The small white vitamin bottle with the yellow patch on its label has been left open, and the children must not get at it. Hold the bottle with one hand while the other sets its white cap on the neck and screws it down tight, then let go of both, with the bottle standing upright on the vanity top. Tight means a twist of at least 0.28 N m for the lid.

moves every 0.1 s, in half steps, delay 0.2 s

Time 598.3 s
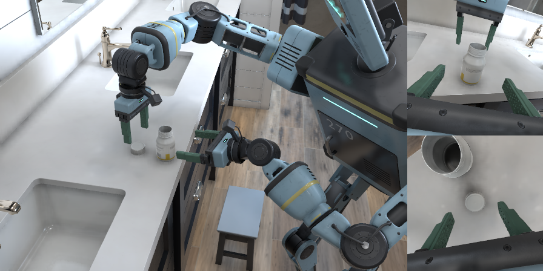C535 R456674501500600500457500410076e501614563 L492673486411521541542500591100e592685411

R500540500 L466520511
R500552500 L445526521
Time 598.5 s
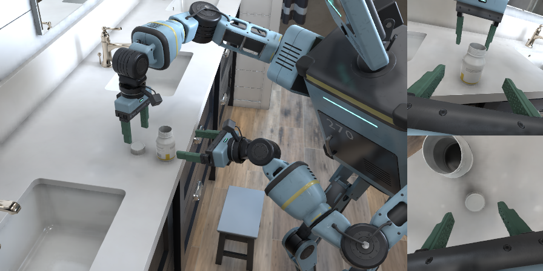C535 R456674501500600500457500410076e501614563 L492673486411521541542500591100e592685411

R498552500 L434528528
R500542502 L433524530
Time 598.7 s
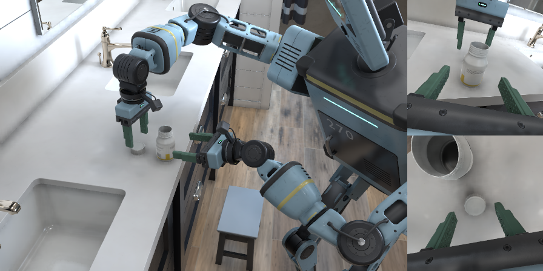C535 R456679501500600500457500410066e500615562 L487675487411521541542500591080e591684413

R500530502 L438516527
R500514500 L451510522
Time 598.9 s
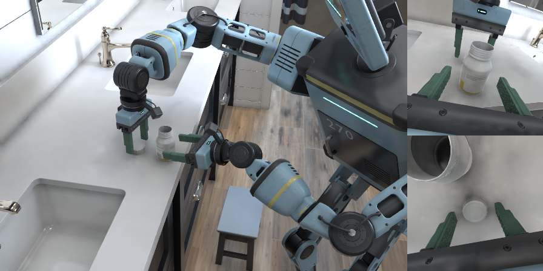C535 R456685501500600501457501410066e500617562 L479679490411521541542500591080e587683419

L465508517
L481504508
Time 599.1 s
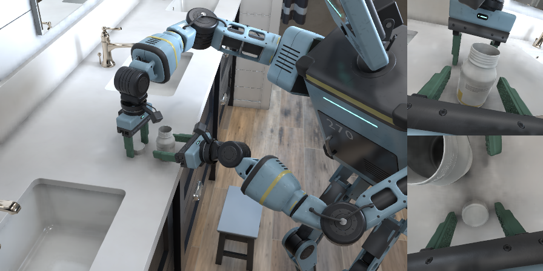C535 R456687501500600500457500410066e499619562 L473680493411521541542500591080e584681424

hold
hold
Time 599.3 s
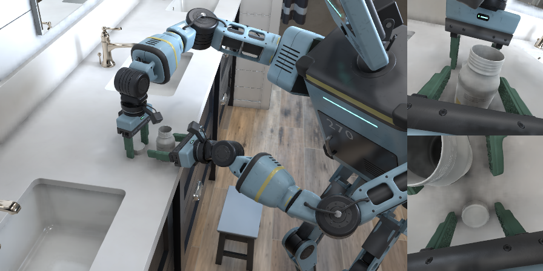C535 R456687501500600500457500410066e499619562 L470681495411521541542500591080e581679428

hold
R500500500498500500460 L500500500500500500460
R500500500498500500460 L500500500500500500460
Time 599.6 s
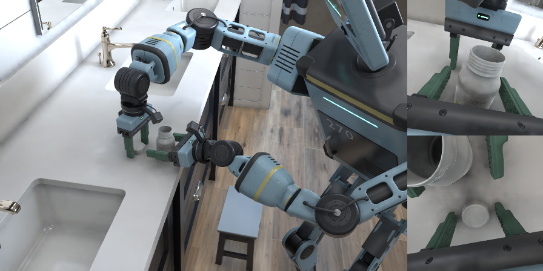C535 R456687501500600500457500410066e499619562 L469681495411521541542500591080e581679429

R500500500500500500460 L500500500500500500460
R500500498500500500460 L500500500500500500460
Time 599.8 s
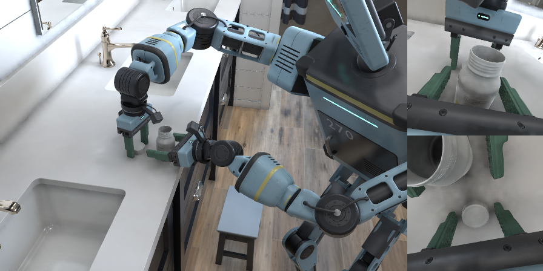C535 R456687501500600500457500410057e499619563 L469681495411521541542500591076e581679429

R500502498500500500490 L500500500500500500460
R500500500500500500490 L500500500500500500490
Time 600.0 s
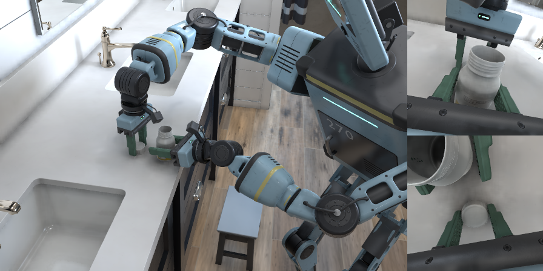C535 R456687501500600500457500410043e499619563 L470681495411521541542500591051e581679429

R500500500500500500490 L500500500500500500490
L500500500500500500490
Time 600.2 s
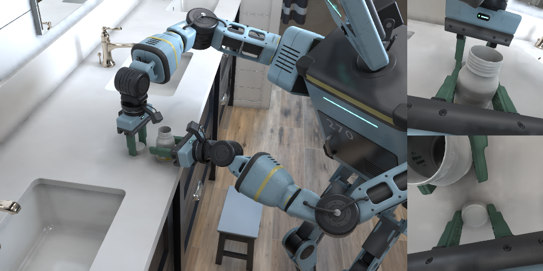C535 R456687501500600500457500410043e499619563 L470681495411521541542500591049e581679429

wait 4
R508474498
R514446497500494500500
R522420496500466500500
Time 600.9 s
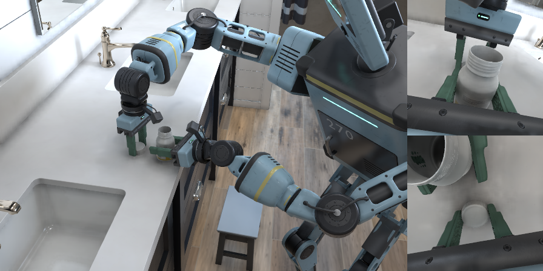C535 R456687501500600500457500410043e499619563 L470681495411521541542500591049e581679429

R525406495500434500500e510472510
R529400494500418500500e509472506
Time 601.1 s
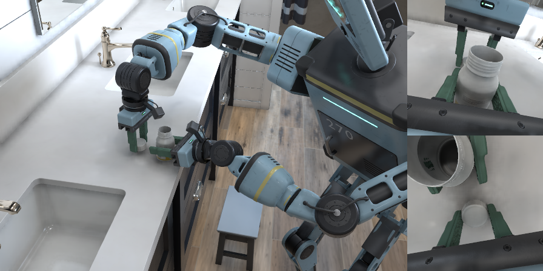C535 R457682500500600500459499409043e500616564 L469681495411521541542500591049e581679429

R535404493502414500500e511472504
R552424487502410500500
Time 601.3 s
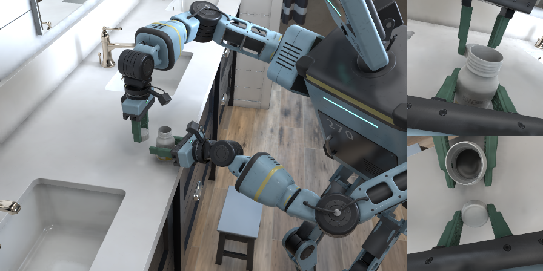C535 R460672500500600499481499402043e501613565 L469681495411521541542500591049e581679429

R568448484500410500500
R567474486500424500500
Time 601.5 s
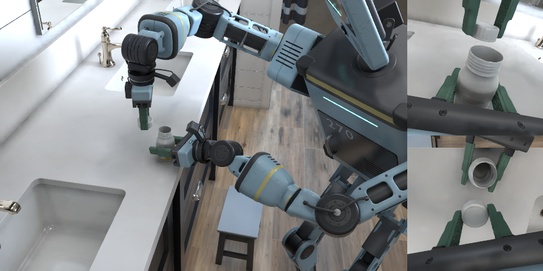C535 R462664499500600500505500400043e503610565 L469681495411521541542500591049e581679429

R555494489500446500500
R531502492500472498500
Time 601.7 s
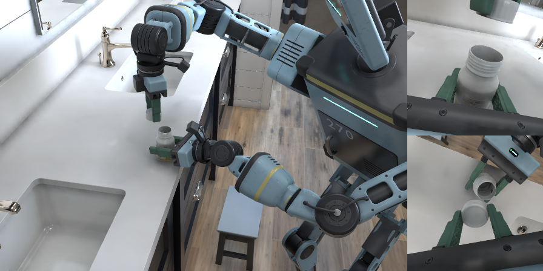C535 R471655497500600500545500411043e504608566 L469681495411521541542500591049e581679429

R511502496
hold
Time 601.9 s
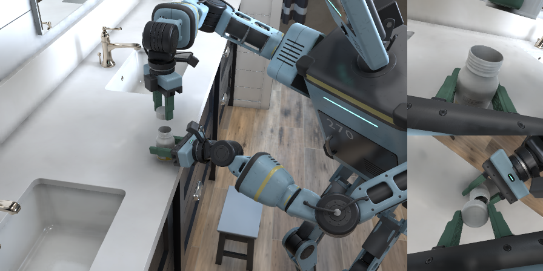C535 R476654496499600500561501420043e504607567 L470681495411521541542500591049e581679429

R500500500
R498502500
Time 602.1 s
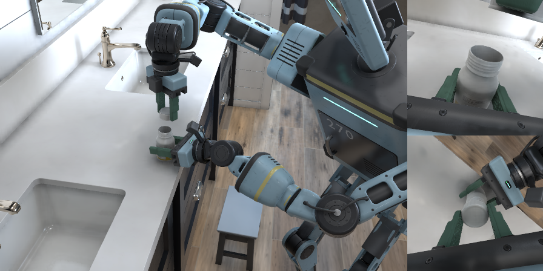C535 R479654495500600500567500425043e504607567 L470681495411521541542500591048e581679429

R493514493
R487530488
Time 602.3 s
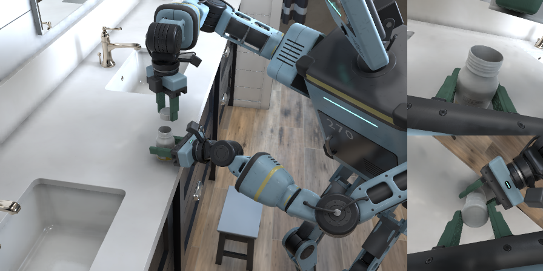C535 R479654495500600500566500425043e504607567 L470681495411521541542500591048e581679429

R489536488
R494534493
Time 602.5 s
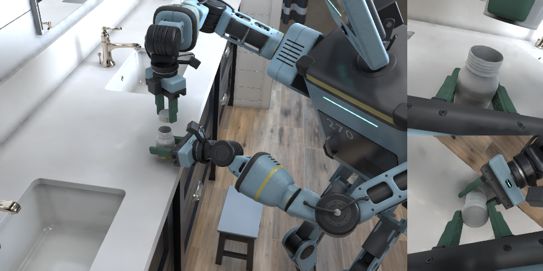C535 R478656494500600500566500425043e504608567 L470681495411521541542500591048e581679429

R498526498
R498516500
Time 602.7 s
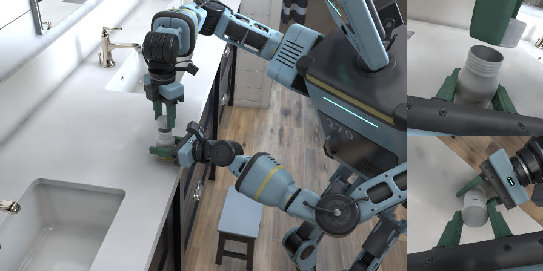C535 R477659493500600500566500425043e503609565 L470681495411521541542500591048e581679429

R500512500
R500514500
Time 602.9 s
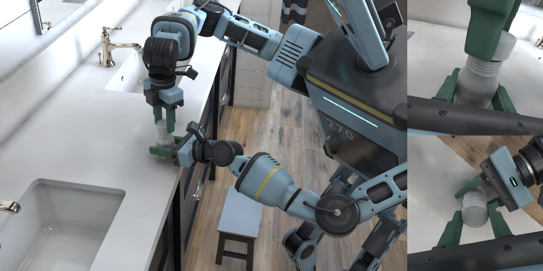C535 R476663493500600500566500425043e503610565 L470681495411521541542500591048e581679429

R500510500
hold
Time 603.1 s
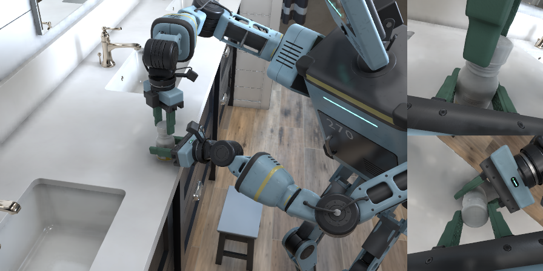C535 R476664493500600500566500425043e502610565 L470681495411521541542500591048e581679429

hold
R500508500
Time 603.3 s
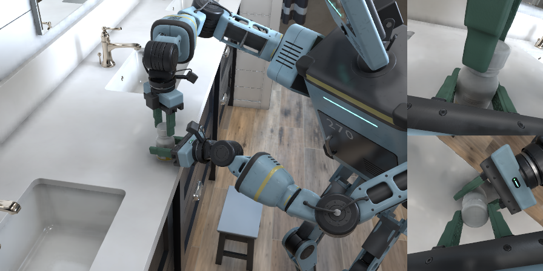C535 R476665493500600500566500425043e502611565 L470681495411521541542500591048e581679429

R500514500500506500500
R500512500500544500500e498506502
R500506500500586500500e500500502
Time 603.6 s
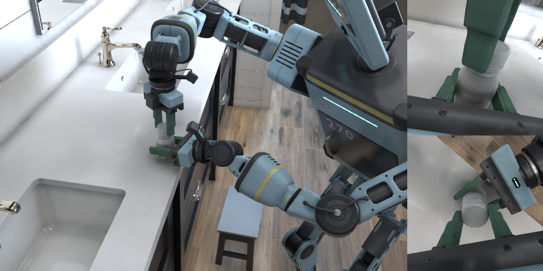C535 R476666493500600500566500425043e502611565 L470681495411521541542500591048e581679429

R498506500500604500500
R500506500500608500500
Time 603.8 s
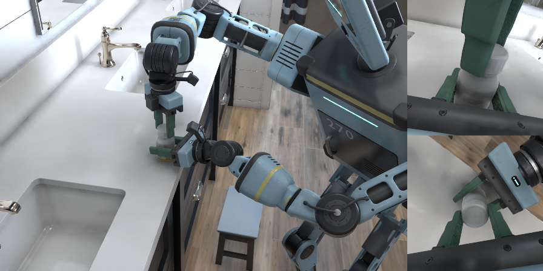C535 R476666493500600500556500417043e502611565 L470681495411521541542500591049e581679429

R500506500500610500500
R500506500502610500500
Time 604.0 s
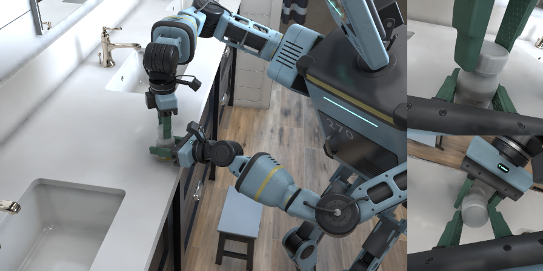C535 R476666493500600500521500402043e502610566 L470681495411521541542500591048e581679429

R500506500502608500500e504490497
R500504500500608500500
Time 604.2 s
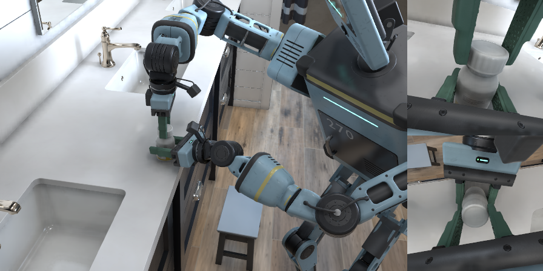C535 R476666493500600500481499402043e503609565 L470681495411521541542500591048e581679429

R500504500500610500500
R500504500502610498500
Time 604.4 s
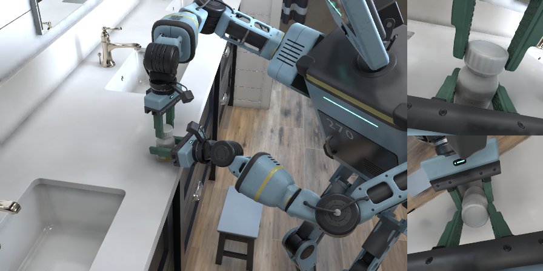C535 R476666493500600500444500417043e504607565 L470681495411521541542500591048e581679429

R500504500502608498500e503492495
R500504500500608498500
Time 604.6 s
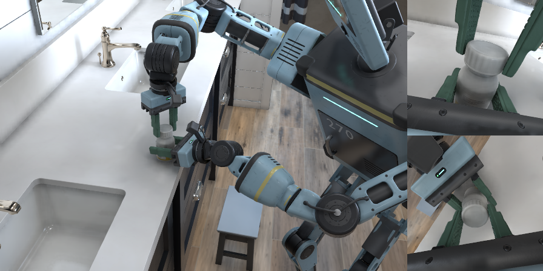C535 R476666493499600500416499445043e504606565 L470681495411521541542500591048e581679429

R500504500500610500500
R500504500500610500500
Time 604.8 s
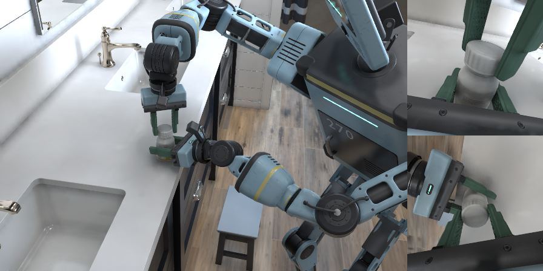C535 R476666493500600500404500473043e505605564 L470681495411521541542500591048e581678429

R500504500500608498500
R500504500500608498500
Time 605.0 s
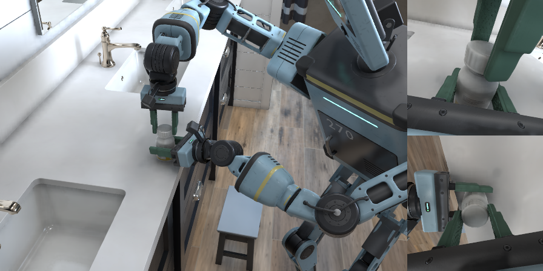C535 R476667493499600500403500522043e505603564 L469681495411521541542500591048e581678428

R500504500500610498500
R502504498500610498500e505488493
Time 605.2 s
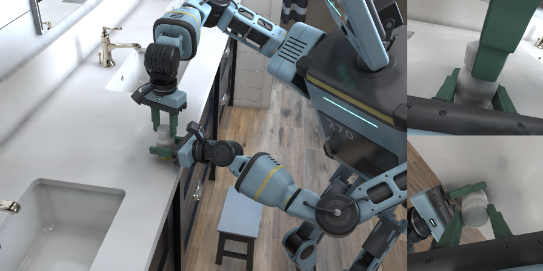C535 R476667493499600500419499558043e506601563 L470681495411521541542500591048e581679429

R502502498500608498500
R500502498500608498500
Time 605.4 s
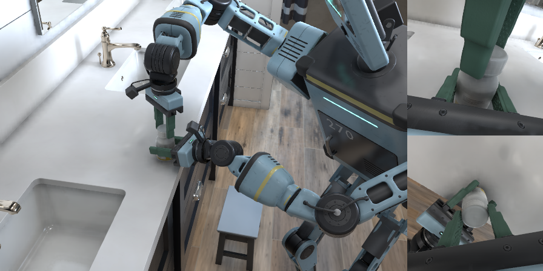C535 R476667493500600500440500580043e507599562 L469681495411521541542500591048e581678428

R502502498500610500500
R502502498500606500500
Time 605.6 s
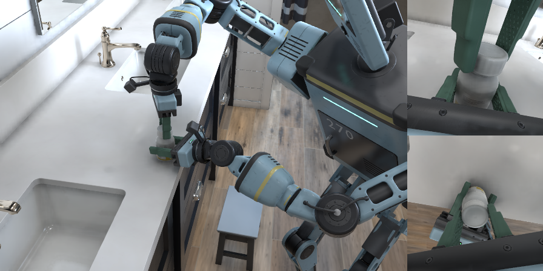C535 R476667493500600501486499599043e508597562 L470681495411521541542500591048e581678428

R500502498498586500500e500500502
R500502500498566498500e490518512
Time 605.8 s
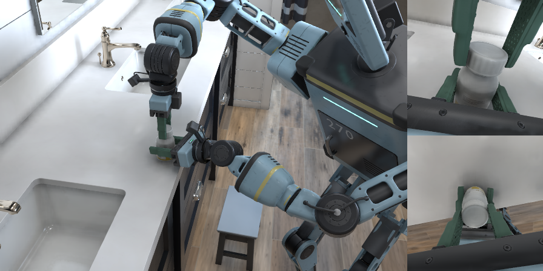C535 R476667493500600501526499596043e509595560 L470681495411521541542500591048e581678428

R500502500498560500500e487526515
R500502498498556500500e488524513
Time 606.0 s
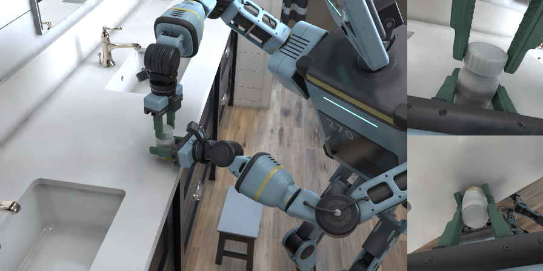C535 R477667493500600501556499583043e509594560 L470681495412521542543500590048e581678428

R500500498498536500500
hold
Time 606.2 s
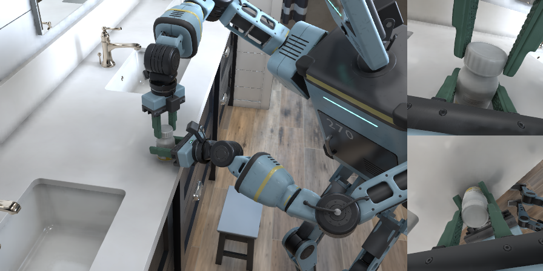C535 R477667493500600501572500569043e508596561 L470681495412521542543500590048e581678428

hold
hold
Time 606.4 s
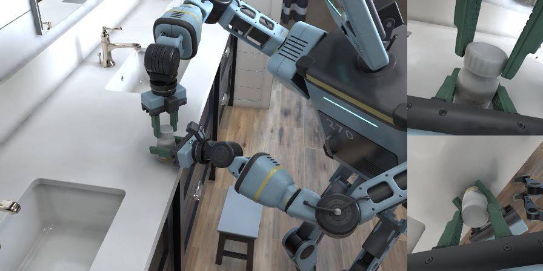C535 R477667493500600500580500559043e507598562 L470681495412521543544500590049e581677427

R498500500500506500533 L500500498500494500540
L500500498500494500540
L500502500500494500536
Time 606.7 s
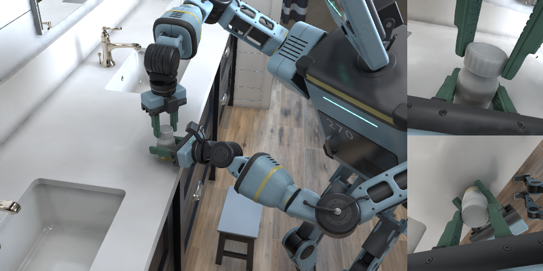C535 R477667493500600500581500559043e507598562 L470681495412521543544500590049e581677427

hold
hold
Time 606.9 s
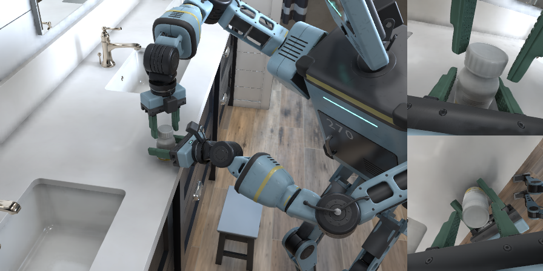C535 R476667493501600500582499558062e507598562 L470681495412521542543500590068e581678428

hold
hold
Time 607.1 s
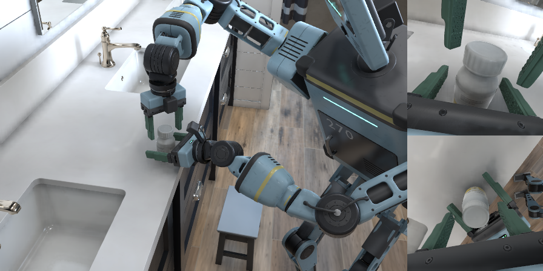C535 R477667493500600500582500557076e507598562 L470681495411521541542501591090e581679428

hold
R502504500506482509500 L522494489
R504510499514462518500e496504493 L547488478
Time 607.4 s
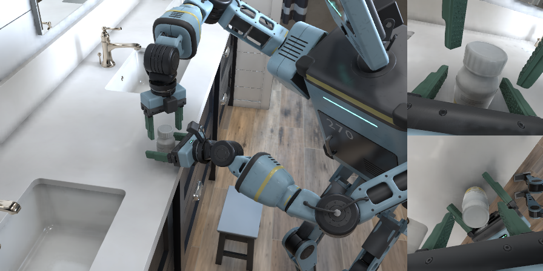C535 R477667493500600500582500557076e507598562 L470681495411521541542500591090e581679429

R506512499520446527500e494508491 L568482464
R504516499522438530500e494508491 L580478461
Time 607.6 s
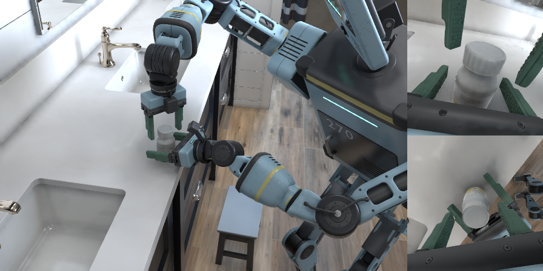C535 R477667493498600502579501561076e508597561 L471680494411521541542500591090e582680427

R500526500522442528500e491516494 L586476460
R494540501517454523500 L584474462e544514436
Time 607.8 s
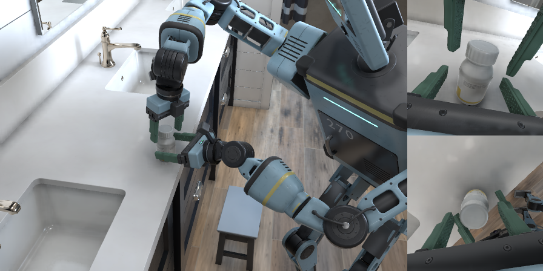C535 R477669493488599508566502575076e507599561 L478678491411521541542500591090e586683421

R488546502509474513500 L569478468
R487542505 L550482477
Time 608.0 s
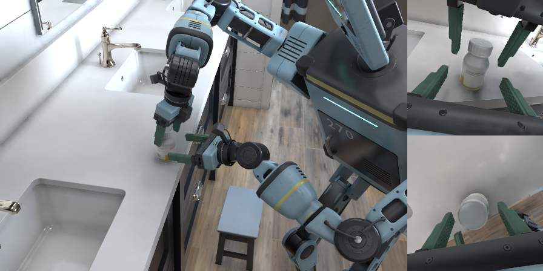C535 R477671493475596512547501588076e506600560 L488676486411521541542500591090e591686414

R491528504 L526492489
L507498496
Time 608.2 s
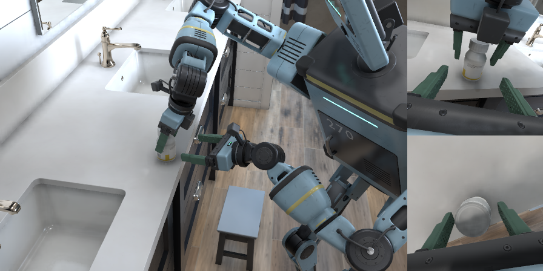C535 R476676493468594512536500593076e505602559 L496673483411521541542500591090e595687408

L500500500
hold
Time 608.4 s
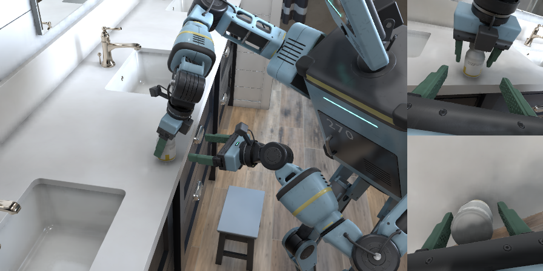C535 R475680494468594512536500593076e504603559 L499672481411521541542500591090e597687406

R500498500500500500460
R500500500500500500460
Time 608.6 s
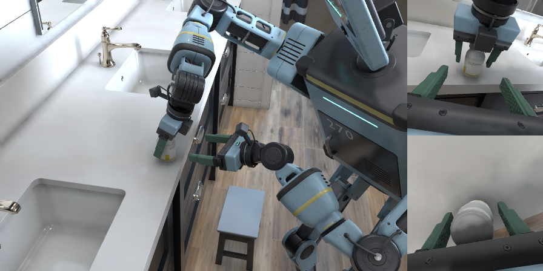C535 R475680494468594512536500593076e504603559 L499672481411521541542500591090e597687406

R500500500500500500460
R500500500500500500460
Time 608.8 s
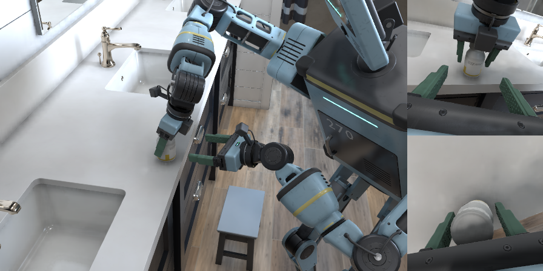C535 R475679494468594512536500593060e504603559 L499672481411521541542500591090e597687406

R500500500500500500490
R500500500500500500490
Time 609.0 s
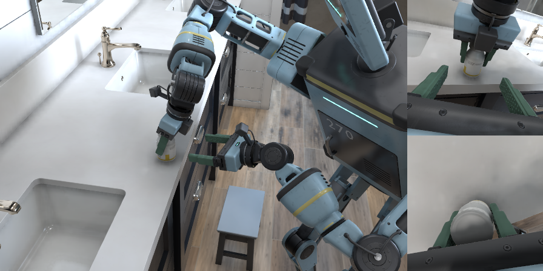C535 R475679494468594512536500593050e504603559 L499672481411521541542500591090e597687406

R500500500500500500490
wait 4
Re495512503
Re488530511
Re484544513
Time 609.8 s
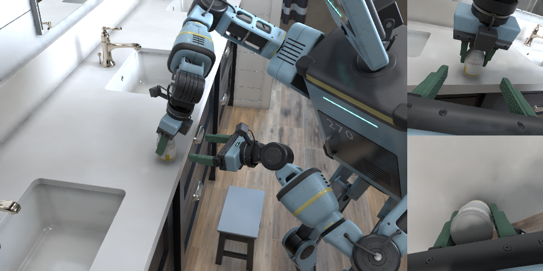C535 R475679494468594512536500593050e504603559 L499672481411521541542500591090e597687406

Re484548513
Re486548509
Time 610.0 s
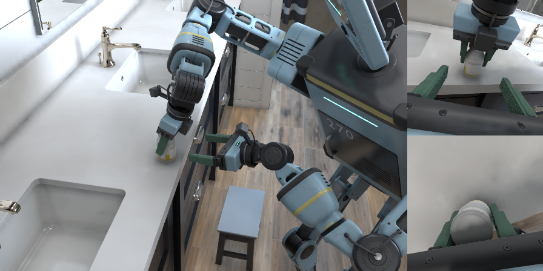C535 R475679494468594512536500593050e503606560 L499672481411521541542500591090e598687406

Re487546509
Re489544508
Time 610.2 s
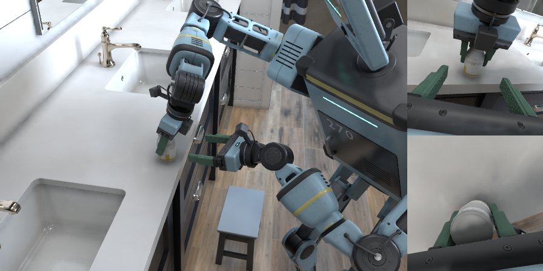C535 R475679494468594512536500593050e501611561 L499672481411521541542500591090e598687406

Re489548508
R500500500e491548504
